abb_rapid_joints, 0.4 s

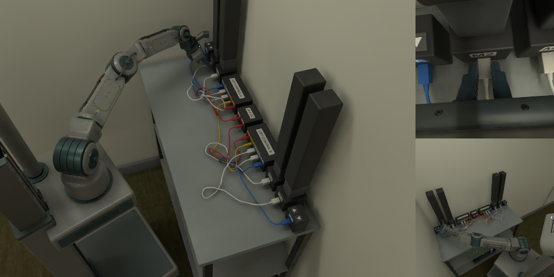R joints -44 80 -54 37 31 51 43, 800 310 41, 52 -19 -83, -33 -94 1, 17. Torso joints 544. Base. Camera 0 -788 1168, 37 50 -78, 81 -59 0
MoveAbsJ [-43.6,79.9,-53.9,37.0,31.3,51.4,43.2], vmax, fine, tool0;
g_MoveTo 16.7;
Set_torso [544.1];
Set_base [0.0,0.0,0.0];

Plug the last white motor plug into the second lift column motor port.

MoveAbsJ [-43.8,79.9,-53.9,37.4,31.2,51.1,43.3], vmax, fine, tool0;
g_MoveTo 31.7;
